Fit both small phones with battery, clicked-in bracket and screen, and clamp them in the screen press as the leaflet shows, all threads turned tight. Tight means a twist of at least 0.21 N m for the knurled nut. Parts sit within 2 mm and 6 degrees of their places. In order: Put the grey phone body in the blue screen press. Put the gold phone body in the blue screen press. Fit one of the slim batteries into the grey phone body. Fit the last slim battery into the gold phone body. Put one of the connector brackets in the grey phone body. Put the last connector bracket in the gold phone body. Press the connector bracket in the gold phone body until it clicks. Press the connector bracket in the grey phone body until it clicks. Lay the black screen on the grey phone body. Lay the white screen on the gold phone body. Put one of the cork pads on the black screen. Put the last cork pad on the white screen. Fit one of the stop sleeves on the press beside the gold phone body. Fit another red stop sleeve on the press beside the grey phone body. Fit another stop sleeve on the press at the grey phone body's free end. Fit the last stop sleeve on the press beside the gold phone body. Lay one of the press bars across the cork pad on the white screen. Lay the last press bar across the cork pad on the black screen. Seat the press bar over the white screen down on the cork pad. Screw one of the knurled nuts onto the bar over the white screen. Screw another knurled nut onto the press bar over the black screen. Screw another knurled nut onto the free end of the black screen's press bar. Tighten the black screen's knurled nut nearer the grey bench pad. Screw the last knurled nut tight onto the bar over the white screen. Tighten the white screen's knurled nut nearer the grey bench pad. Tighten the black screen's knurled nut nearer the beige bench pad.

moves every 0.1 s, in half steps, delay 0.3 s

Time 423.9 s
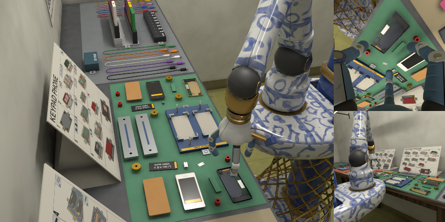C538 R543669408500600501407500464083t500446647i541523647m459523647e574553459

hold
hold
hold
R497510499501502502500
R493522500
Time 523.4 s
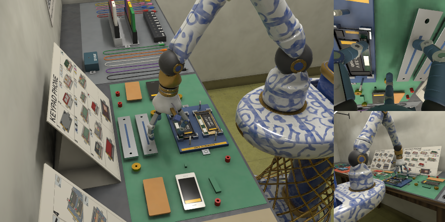C538 R495680460490599501402490519098t500446645i550529646m450529646e551559483

R499496503
R499486503t500490500
R501478502
R500474500t500504498
R498476501t500507498
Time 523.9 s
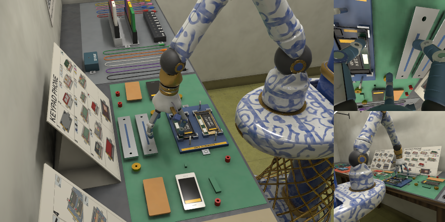C538 R494678461486599503403485519104t500436649i550529646m450529646e554557481

R498486501
R500496500t500503499
hold
Rt500501500
R499498503t500502500i497498500m503498500
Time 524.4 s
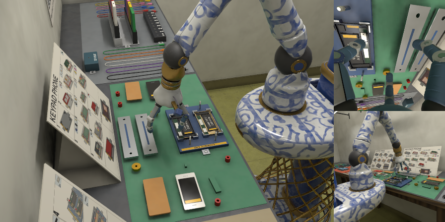C538 R494673461483599503403483519100t500442646i550529646m450529646e558555481

R498486511500498500500t500504500i495497500m505497500
R494476523499496498500t500504500
R490480550499490496500t500504500i496498500m504498500
R483492573498486494500
R481500591498484494500t500502500
R479502600500482493500t500499500i498499500m502499500
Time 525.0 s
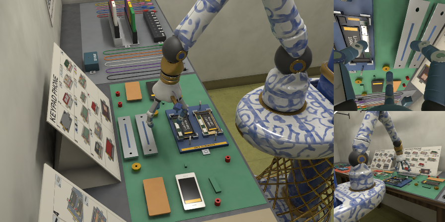C538 R493669467484599502402484515090t500446646i546526646m455526646e560554485

R479500602501480490500t500504500i493496500m506496500
R479500602499480491500t500502500i500500501m500500501e482518557
R478500605500482493500m498501500e483520559
R479502602503482493500i503502500
R478504601502480492500
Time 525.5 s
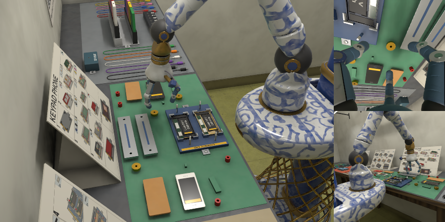C538 R487669494492600499400492498081t500449646i541524646m459524646e556557499

R480508597502482492500
R483522580501486494500
R487534561502488496500
R491536534
R496532512503498501500
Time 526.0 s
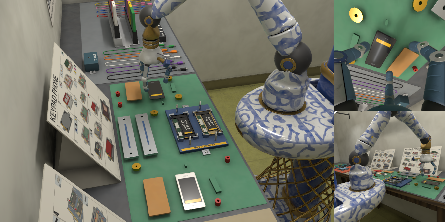C538 R482672521499600499402499481086t500449646i544525647m456526646e550565513

R501518502
R500506500
R500500500
hold
R500500500
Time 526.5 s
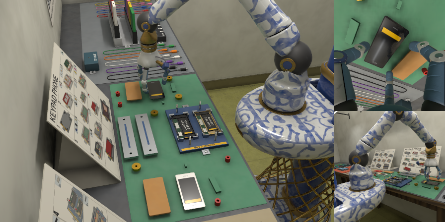C538 R481678526500600500402500478086t500449646i544525647m456526646e546569516

R501508502
R501516502
R500520500
R500518500
R500514500
R502510499
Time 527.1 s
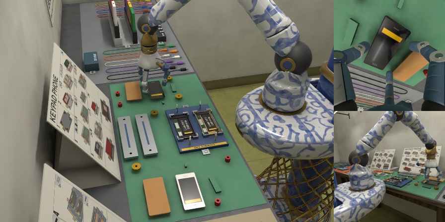C538 R481681526500600500402500478086t500449646i544525647m456526646e545570516

hold
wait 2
Rt500506500i495497500m505497500
Rt500511500i490494500m510494500
Rt500512500i490494500m510494500
Rt500512500i490494500m510494500
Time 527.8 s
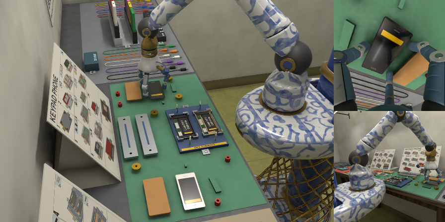C538 R481684526500600500402500478086t500450646i544525647m456526646e544571516

Rt500502500i498498500m502499500
Rt500504499i493496498m506496499
hold
Rt500505499i494495499m506496499
hold
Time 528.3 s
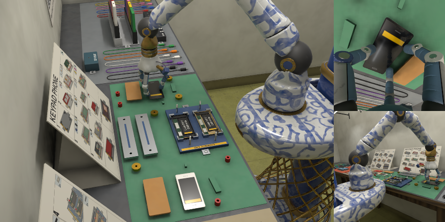C538 R481683526500600500402500478063t500461647i534520647m466520647e544571516

hold
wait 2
R501498502
R501496502
R500490500
R499476496
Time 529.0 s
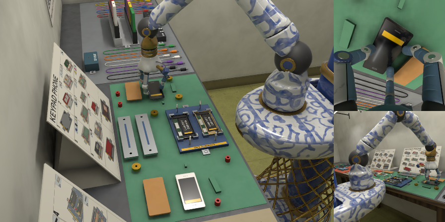C538 R481683526500600500402500478059t500461646i531520646m470520646e544571516

R503462491
R515452471
R524450449
R533462423
R540480407
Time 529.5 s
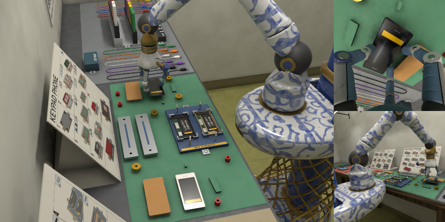C538 R482677524500600500402500478058t500461646i530520646m470520646e548566513

R544492399
R544496399499498498500e525476465
R545498401
R545500401
R544500399
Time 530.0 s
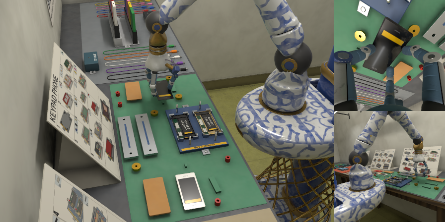C538 R492670500500600501402500478058t500461646i530520646m470520646e557557501

R544502402
R536512419
R526526438497498499500
R515534464
R507534488
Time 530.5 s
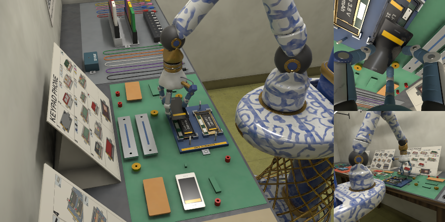C538 R504671473500600501403500477058t500461646i530519646m470520646e561553491

R502520499500500500500
hold
hold
hold
R501502502
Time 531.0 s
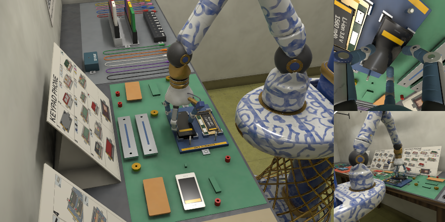C538 R507678467500600500403500477058t500461646i530519646m470520646e557555489

R502504503500502500500
R502508503
R503510501
R500510500
R499508498
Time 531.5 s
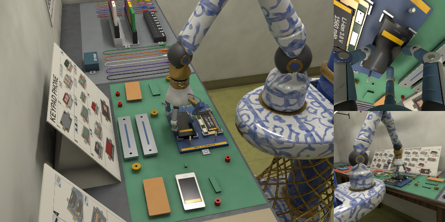C538 R507679467500600500403500477058t500461646i530519646m470520646e556555489

hold
R500502500
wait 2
Rt500505499i498497499m501497499
Rt500501500i502499500m497499500
Rt500495500i508503500m492503500
Rt500492500i511505501m489505501
Rt500491500i511505501m489505501
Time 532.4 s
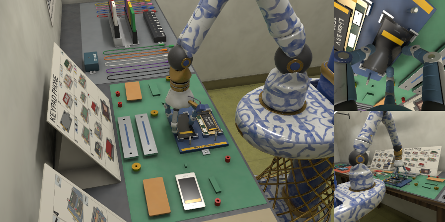C538 R507681467500600500403500477058t500461647i530519646m470519646e555556489

Rt500492500i506503500m494503500
hold
Rt500499500
R500498500t500502500
R500496500
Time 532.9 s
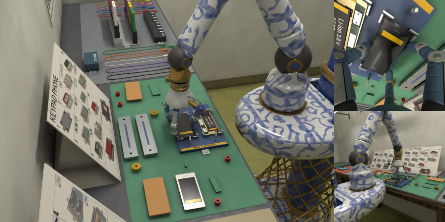C538 R507681467500600500403500477082t500450646i541524647m458524646e555556489

R500490500
R500474493
R501462480
R504462455
R503470428
R504484407500502500500
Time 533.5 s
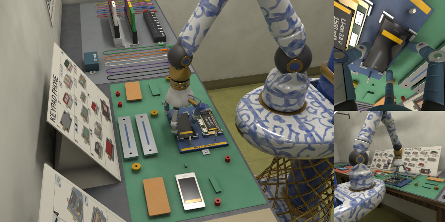C538 R507677466500600500403500477081t500452646i542524646m458524646e559554488

R504496397
R505500394e471518464
R504500392
R504500392
R506500393498502501500
